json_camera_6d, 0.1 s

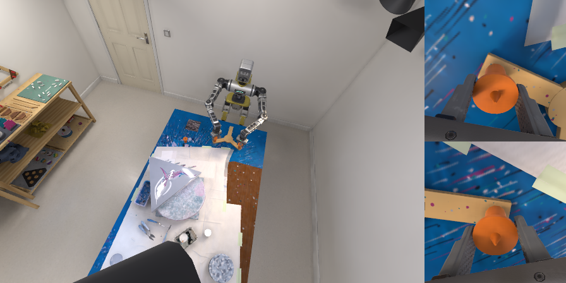R 31 -34 2020, -7 55 83, -80 46 -38, 48. L 295 36 1999, -7 55 83, -84 -49 25, 48. Base. Camera 2489, 7 -55 -83
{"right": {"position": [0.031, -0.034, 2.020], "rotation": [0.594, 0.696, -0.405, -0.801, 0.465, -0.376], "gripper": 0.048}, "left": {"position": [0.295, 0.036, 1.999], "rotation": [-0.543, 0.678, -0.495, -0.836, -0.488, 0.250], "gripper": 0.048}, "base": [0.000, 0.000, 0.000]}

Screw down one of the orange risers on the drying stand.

{"right": {"position": [0.031, -0.032, 2.022], "rotation": [0.143, 0.831, -0.538, -0.986, 0.076, -0.145], "gripper": 0.038}, "left": {"position": [0.292, 0.037, 2.000], "rotation": [-0.875, 0.366, -0.317, -0.479, -0.750, 0.456], "gripper": 0.038}, "base": [0.000, 0.000, 0.000]}
